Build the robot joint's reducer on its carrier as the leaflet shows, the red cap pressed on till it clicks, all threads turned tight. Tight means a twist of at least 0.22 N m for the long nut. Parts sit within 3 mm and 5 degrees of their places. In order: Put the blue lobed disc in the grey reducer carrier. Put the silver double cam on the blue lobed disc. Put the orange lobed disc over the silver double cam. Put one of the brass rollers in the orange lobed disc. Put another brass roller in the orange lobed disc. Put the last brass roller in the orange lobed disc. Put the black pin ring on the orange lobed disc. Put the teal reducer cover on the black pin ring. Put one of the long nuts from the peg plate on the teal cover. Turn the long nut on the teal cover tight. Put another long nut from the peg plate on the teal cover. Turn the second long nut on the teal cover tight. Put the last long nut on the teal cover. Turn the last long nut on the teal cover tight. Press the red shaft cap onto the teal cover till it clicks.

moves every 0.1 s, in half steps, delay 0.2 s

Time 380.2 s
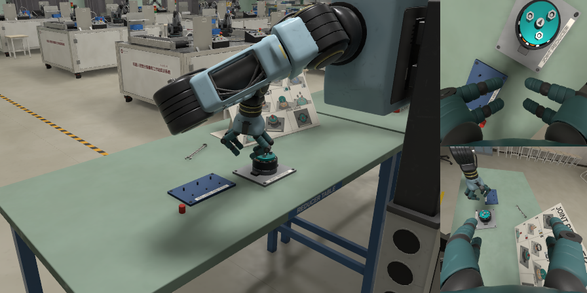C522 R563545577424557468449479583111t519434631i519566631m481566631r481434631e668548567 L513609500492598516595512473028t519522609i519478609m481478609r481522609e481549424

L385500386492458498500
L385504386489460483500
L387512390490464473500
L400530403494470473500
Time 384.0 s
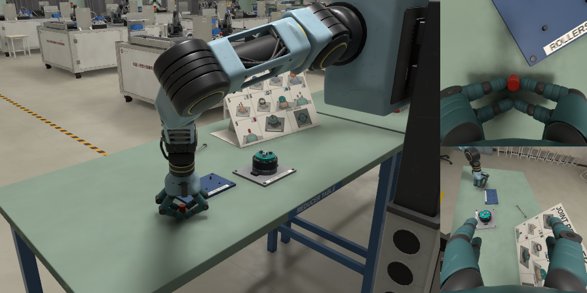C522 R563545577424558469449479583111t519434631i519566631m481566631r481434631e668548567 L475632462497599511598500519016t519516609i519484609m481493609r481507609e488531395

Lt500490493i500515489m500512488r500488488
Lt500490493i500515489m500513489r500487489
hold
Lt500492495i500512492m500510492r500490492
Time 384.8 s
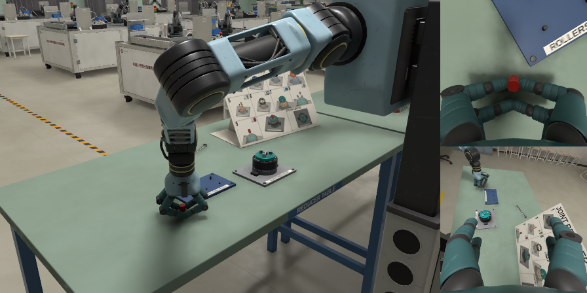C522 R563545577424558469449479583111t519434631i519566631m481566631r481434631e668548567 L475632462497599511598500519011t519513608i519486608m481495607r481505607e488531395

Lt500496497
hold
hold
hold
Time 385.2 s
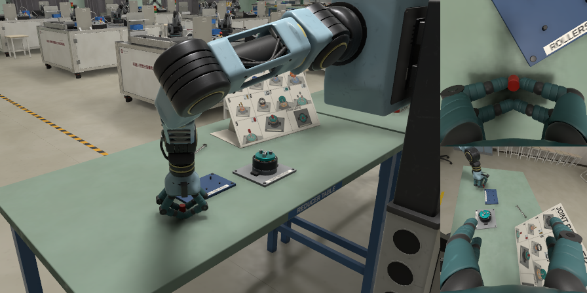C522 R563545577424558469449479583111t519434631i519566631m481566631r481434631e668548567 L475632462497599511598500519012t519514608i519486609m481494608r481506608e488531395

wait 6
L502472499500502500500
L504444502501504502500
L514408510500508507500
L529390522500512514500t500495497i500509494m500507495r500493495
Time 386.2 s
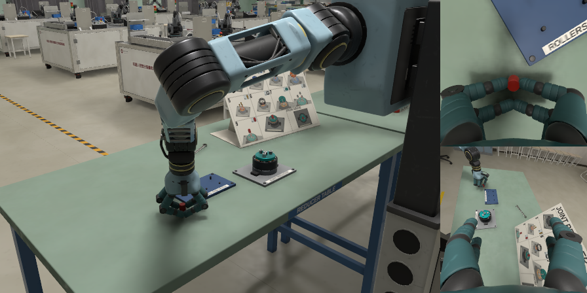C522 R563545577425558469449479583111t519434631i519566631m481566631r481434631e668548567 L475630462497599512598501519012t519514608i519486609m481494608r481506608e488531395

L553392549501516523500t500494497i500510493m500508494r500492494
L579412573504520531500t500493496i500511492m500509493r500491493
L597444594509524528500t500492495i500513491m500511491r500489491
L607470605512526518500t500491494i500514490m500512490r500488490e464572566
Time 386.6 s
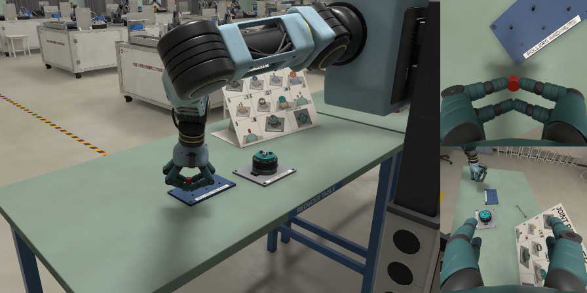C522 R563545577424558469449479583111t519434631i519566631m481566631r481434631e668548567 L480613467489599512599509512011t519513608i519486608m481495608r481506608e490524392

L613488610512526507500i500514489m500512489r500488489e461586590
L612494613511528498500t500494496i500510493m500509493r500491493e465588607
L614496612504528488500t500497498i500506496m500505496r500495496e473588623
L612498613495528482500t500496498i500507495e482586641
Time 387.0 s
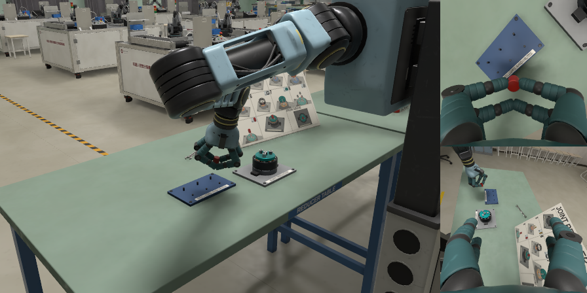C522 R563545577425558469449479583111t519434631i519566631m481566631r481434631e668547567 L497608485482596520598519498010t519513608i519487608m481495608r481505607e485534401

L612498613487528477500e494578659
L611500611483526478500e510568668
L603508602485522484500e522554655
L590516587489516490500t500494496i500509494m500507494r500493494
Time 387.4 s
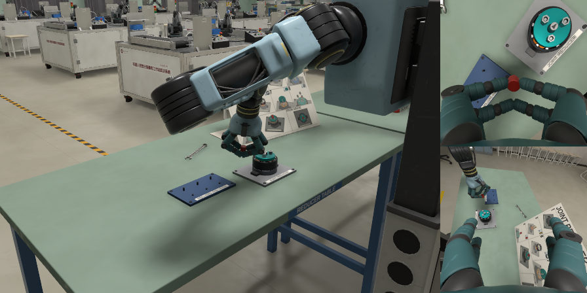C522 R563545577425558469449479583111t519434631i519566631m481566631r481434631e668547567 L515608504494598519598509482011t519514608i519486608m481495608r481506608e481549423

L564526558495510496500t500493496i500510493m500509493r500491493
L538530533499506498500t500492495i500512492m500510492r500490492
L518526512t500492494i500513490m500511491r500489491
Lt500491494i500514489m500512490r500488490
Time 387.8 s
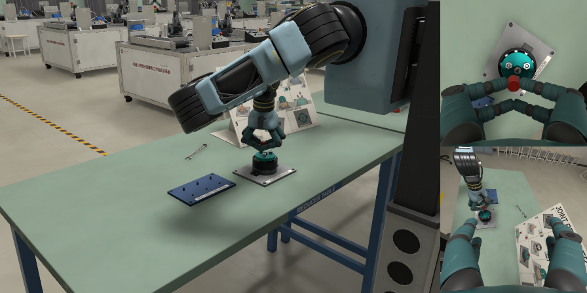C522 R563545577424558469449479583111t519434631i519566631m481566631r481434631e668547567 L529611518501599511596502473011t519513608i519486608m481495608r481505608e485557447

Lt500492495i500513491m500511491r500489491
Lt500495497i500508494m500506495r500494495
Lt500497498i500506496m500505496r500495496
hold
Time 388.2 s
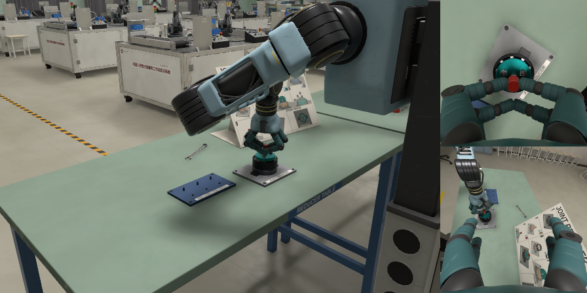C522 R563545577424558469449479583111t519434631i519566631m481566631r481434631e668547567 L531614519502599512596502472010t519513608i519486608m481495608r481505607e487559449

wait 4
L498500497
L498502497
L498504497
L499506498
L501510497
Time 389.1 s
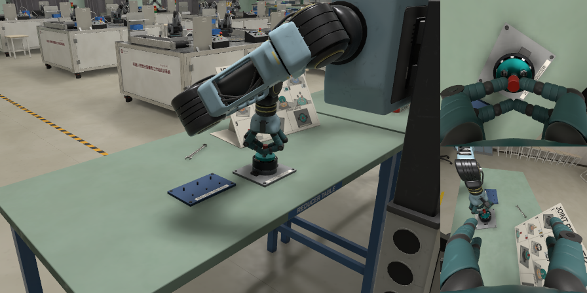C522 R563545577424557469449479583111t519434631i519566631m481566631r481434631e668547567 L530614519502599512596502472011t519514608i519486608m481495608r481506608e487559449

L501510497
L501510497
L501500497t500496498i500508495m500507495r500493495
Lt500495498i500510494m500508494r500492494
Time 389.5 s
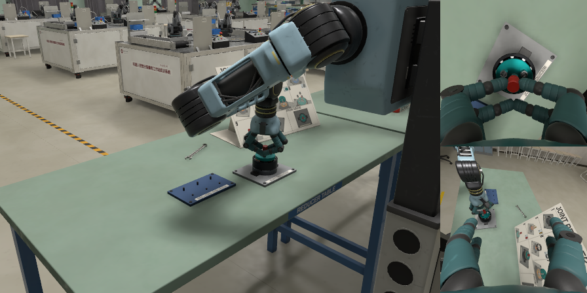C522 R563545577424557469449479583111t519434631i519566631m481566631r481434631e668547567 L530615519502599512596502472011t519513607i519486608m481495608r481506608e487559448

hold
hold
hold
hold
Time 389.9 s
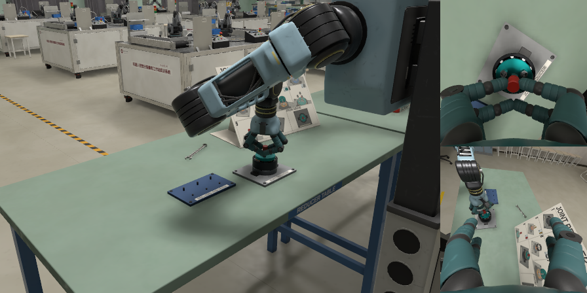C522 R563545577424557469449479583111t519434631i519566631m481566631r481434631e668547567 L530615519502599512596502472011t519513608i519486608m481495608r481505608e487559448

L499500498
L499496498t500493496i500512492m500510492r500490492
L500492500t500492495i500513491m500511491r500489491
Lt500493496i500512492m500510492r500490492
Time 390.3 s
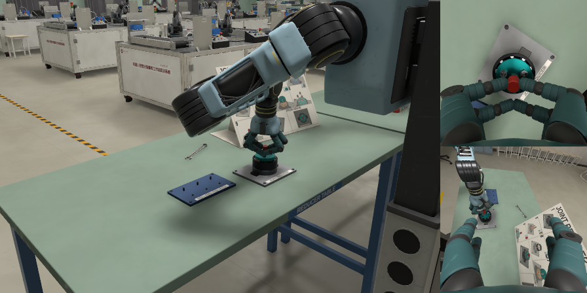C522 R563545577424557469449479583111t519434631i519566631m481566631r481434631e668547567 L530615519502599512596502472011t519513608i519486608m481495608r481505608e487559448

L501494497t500496499i500508496m500506496r500494496
Lt500497499i500506497m500505497r500495497
Li500507496
Lm500505496
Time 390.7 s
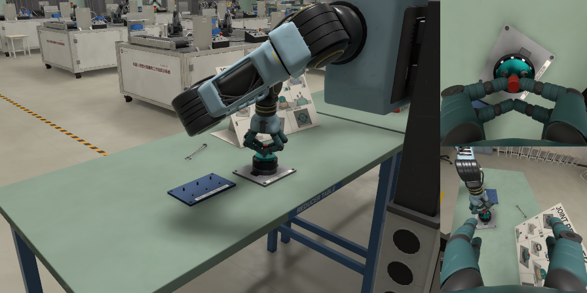C522 R563545577424557469449479583111t519434631i519566631m481566631r481434631e668547567 L530614519502599512596502472011t519513608i519486608m481495608r481505608e487559449

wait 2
L501500497498502501500
hold
L501502497496500501500
L501504497497500499500
L501506497
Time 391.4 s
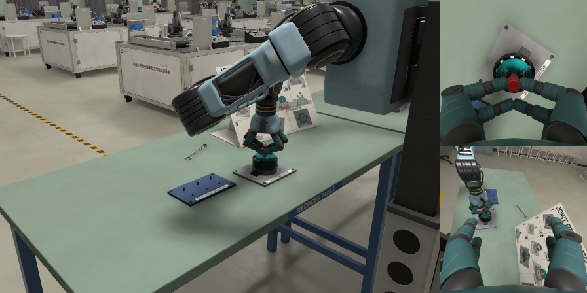C522 R563545577424557469449479583111t519434631i519566631m481566631r481434631e668547567 L530614519501599511596502471011t519514609i519486609m481494608r481506608e487559449

L501510497
L501512497
L501510497
L499508498
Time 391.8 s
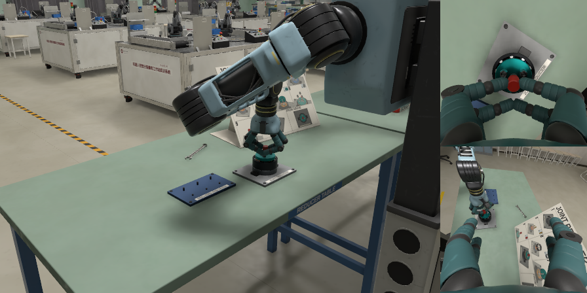C522 R563545577424557469449479583111t519434631i519566631m481566631r481434631e668547567 L531615519502599510596501471011t519514609i519486609m481494608r481506608e487559449

L499506498
Lt500495497m500506495r500494495
Lt500494497i500509494m500508494r500493494
L501500497t500493495i500511492m500510492r500491492
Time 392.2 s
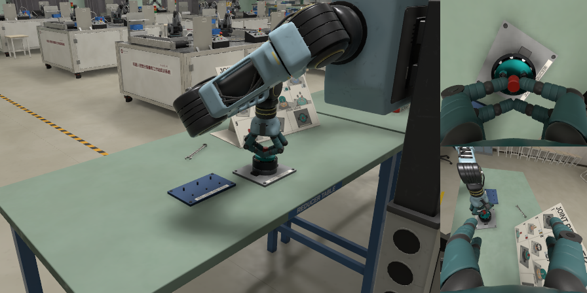C522 R563545577424557469449479583111t519434631i519566631m481566631r481434631e668547567 L531616519502599510596501471011t519513608i519486608m481494608r481506608e488560449

Lt500493496
Li500511493m500509492
hold
hold
hold
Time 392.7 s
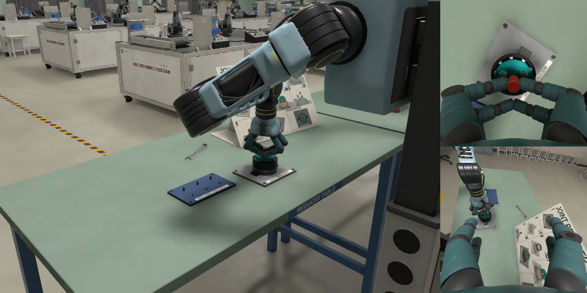C522 R563545577424557469449479583111t519434631i519566631m481566631r481434631e668547567 L531616519502599510596501471010t519513608i519487608m481495608r481505608e488560449

L498500497t500496498i500507496m500505496r500495496
L498504497i500506496
L498506497i500507496
L501510497t500495497i500509495m500507495r500493495
L501514497t500494496i500510493m500509493r500491493
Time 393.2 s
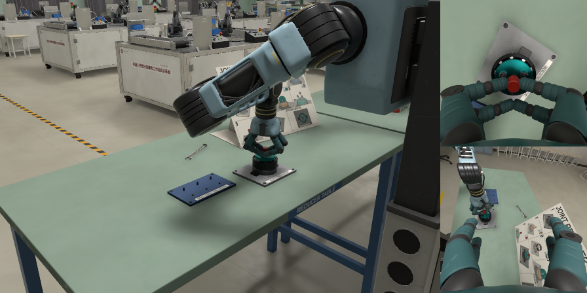C522 R563545577424557469449479583111t519434631i519566631m481566631r481434631e668547567 L531616519502599510596501471011t519513608i519486608m481494608r481506608e488560449

L499518496t500493496i500512492m500510492r500490492
L499520496t500493496i500513492m500511491r500489491
L498522497t500492496i500514491m500512489r500488489
L498524497t500492496
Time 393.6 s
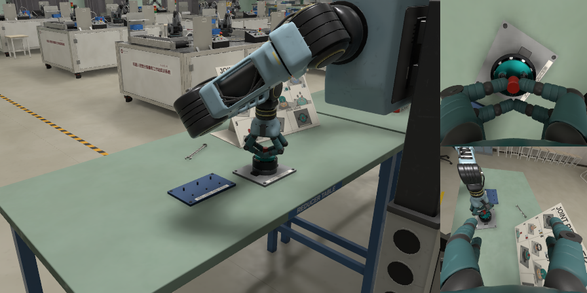C522 R564545577424557469449479583111t519434631i519566631m481566631r481434631e668547567 L531617519502599511596501471010t519512606i519487607m481495608r481505608e488560449

L498526497r500488490
L498530497
L498532497
L497500499498500501500
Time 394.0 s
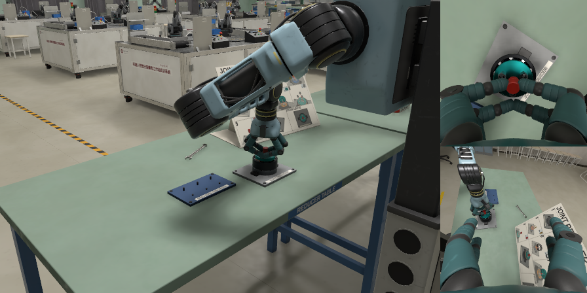C522 R564545577424557469449479583111t519434631i519566631m481566631r481434631e668547567 L531617519502599512596501471009t518512606i519487606m481495607r481505607e488560448

L496500498
hold
hold
R501498494
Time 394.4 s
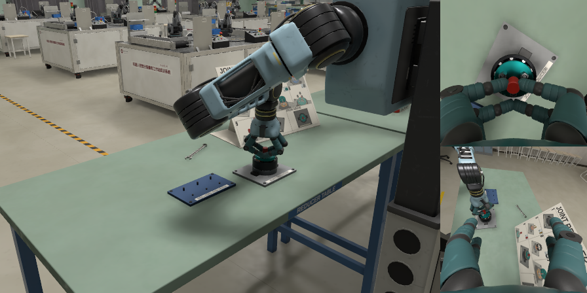C522 R563545577424557469449479584111t519434631i519566631m481566631r481434631e668548567 L531617519502599513596501471010t518512606i519487606m481495607r481505607e488560448

hold
L499504496497500502500
L499506496
L499510496
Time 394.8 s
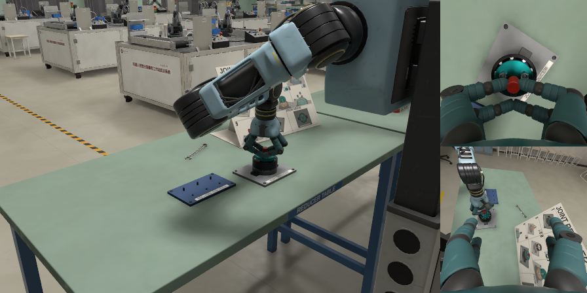C522 R564545577424557469449479583111t519434631i519566631m481566631r481434631e668548567 L530617519502599512596502471010t518512607i519487607m481495607r481505607e488560448

L499514496
L499518496
L499520496497500499500
L499524496
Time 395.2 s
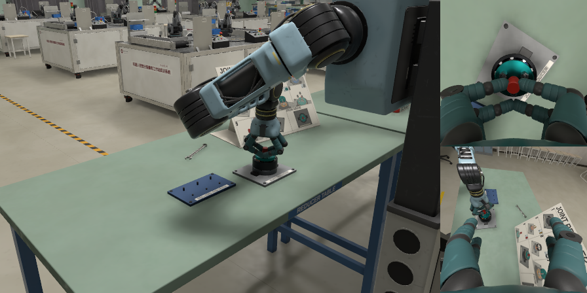C522 R564545577424557469449479583111t519434631i519566631m481566631r481434631e668548567 L530617519501599512596502471009t518512606i519487606m481495607r481505607e488560449

L499526496
L499530496
L498534494
L498536494
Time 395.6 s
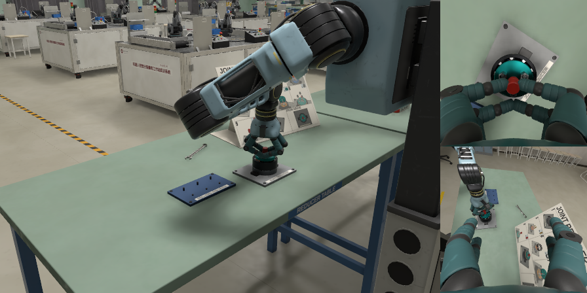C522 R564545577424557469449479583111t519434631i519566631m481566631r481434631e668547567 L531617519502599512596502471009t518512606i519487606m481495607r481505607e488560448

L497538495
L497502499500500500500
hold
hold
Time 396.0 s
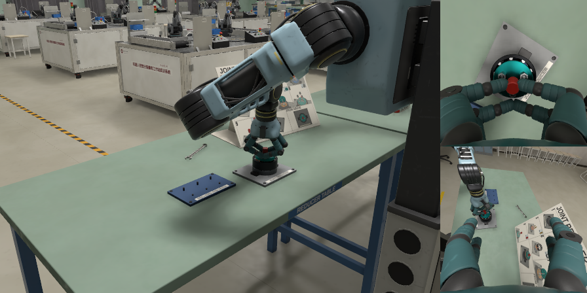C522 R564545577424557469449479583111t519434631i519566631m481566631r481434631e668547567 L531617519502599514596502471009t518511605i519486605m481495607r481505607e488560448

L498502501498500501500
hold
hold
L498502501t500493496i500512493m500510492r500490492
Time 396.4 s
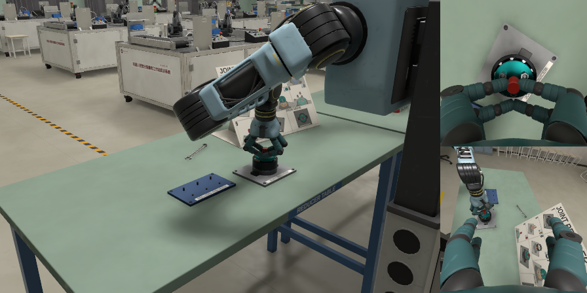C522 R563545577424558469449479583111t519434631i519566631m481566631r481434631e668548567 L531617519503599514596501471009t518512606i519487606m481495607r481505607e488561447

L498500501t500497499i500505498m500505497r500496497
L500498500t500501500i500499500m500499500r500501500
Lt500503500i500497500m500497500r500503500
Lt500504500i500496500m500495500r500504500
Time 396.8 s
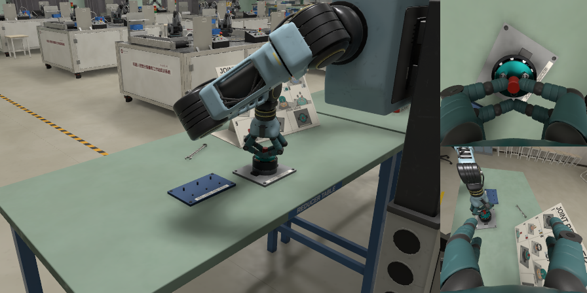C522 R563545577424557469449479583111t519434631i519566631m481566631r481434631e668547567 L530617519503599514596502471011t518513607i519486607m481495608r481506608e488561447

Lt500506501i500494501m500489500r500510500
Lt500507502i500493502r500510501
L501502497t500507503m500493501
L501498497t500511504i500492503m500491501r500509501
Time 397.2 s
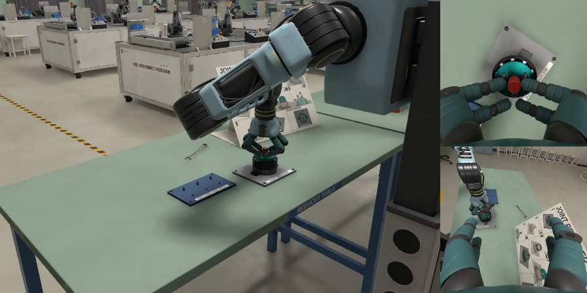C522 R563545577424557469449479583111t519434631i519566631m481566631r481434631e668548567 L530617520502599514596502471020t518518607i519482607m481487608r481513608e488560448

L501478497t500524512i500481513m500482509r500518509
L498450497501500502500t500528517i500484511m500481511r500519511
R501500497 L492414495509500506500t500512508i500490508r500515509
L482390490516500513500t500499500i500497502m500492504e473460491
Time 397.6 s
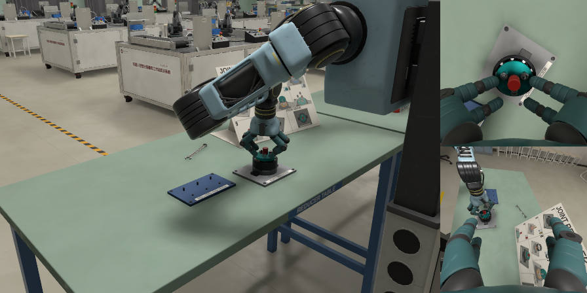C522 R563545577424557469449479583111t519434631i519566631m481566631r481434631e668548567 L530616520503599514596501471041t519529613i519472613m481477611r481523611e488560448

L452388478518498517500e465448468
L423404467516498518500e461442444
L404438460511498517500
L400468460507498514500
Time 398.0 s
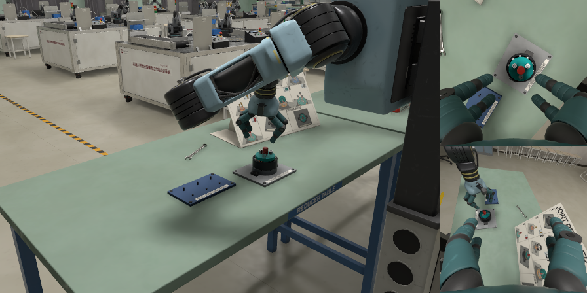C522 R564545577424557468449479583111t519434631i519566631m481566631r481434631e668548567 L527600519497598521596509472061t519539621i519462620m481463620r481538620e484555446

L414488468505498511500
L436496475503500508500
L464498485
L485500491502500503500
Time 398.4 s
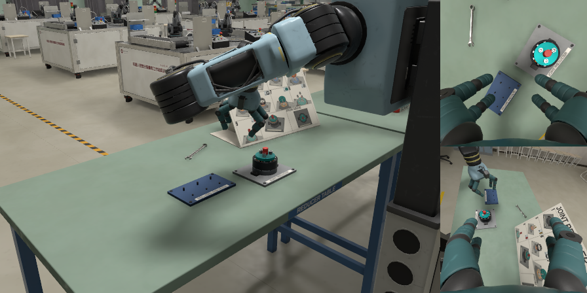C522 R563545577424557469449479583111t519434631i519566631m481566631r481434631e668548567 L512592513489596526595518474060t519539620i519462620m481462620r481538620e479547433

hold
hold
hold
hold
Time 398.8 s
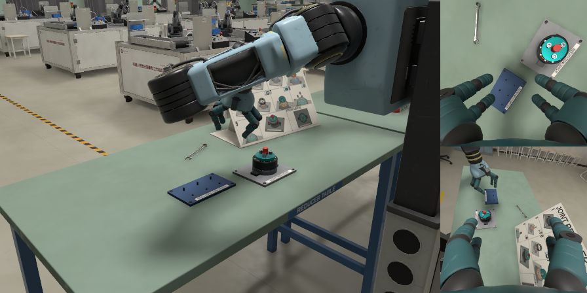C522 R563545577424557469449479583111t519434631i519566631m481566631r481434631e668548567 L507592511487595527594521474060t519539620i519462620m481462620r481538620e479545428

hold
hold
hold
hold
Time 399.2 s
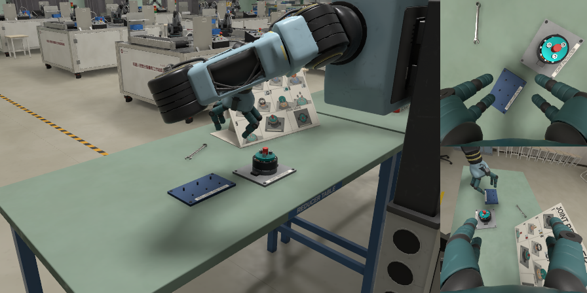C522 R563545577424557469449479583111t519434631i519566631m481566631r481434631e668548567 L507592511487595527594521474060t519539620i519462620m481462620r481538620e479545428

hold
hold
hold
hold
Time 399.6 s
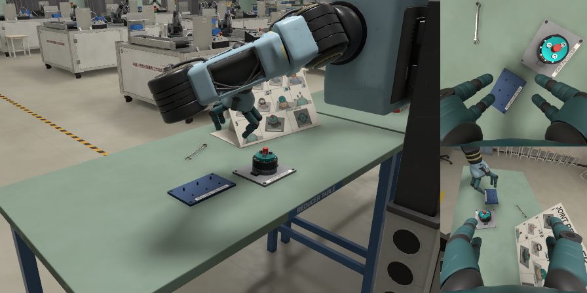C522 R563545577424557469449479583111t519434631i519566631m481566631r481434631e668548567 L507592511487595527594521474060t519539620i519462620m481462620r481538620e479545428

done
